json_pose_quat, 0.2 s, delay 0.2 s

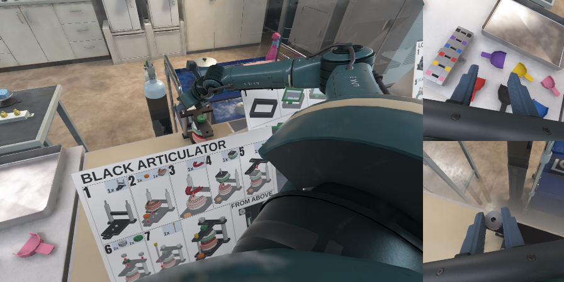R 569 -464 1007, 71 1 -71, 1 -100 0, 23. L 541 388 1139, 68 -19 -71, -26 -97 0, 43. Base. Head -49 43. Camera 84 -62 1417, 48 -55 -69, -75 -66 0
{"right": {"position": [0.569, -0.464, 1.007], "rotation": [0.001, -0.924, -0.006, -0.383], "gripper": 0.023}, "left": {"position": [0.541, 0.388, 1.139], "rotation": [0.052, 0.917, -0.120, 0.376], "gripper": 0.043}, "base": [0.000, 0.000, 0.000], "head": [-0.852, 0.756]}

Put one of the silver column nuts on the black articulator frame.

{"right": {"position": [0.569, -0.463, 0.998], "gripper": 0.000}, "head": [-0.850, 0.756]}
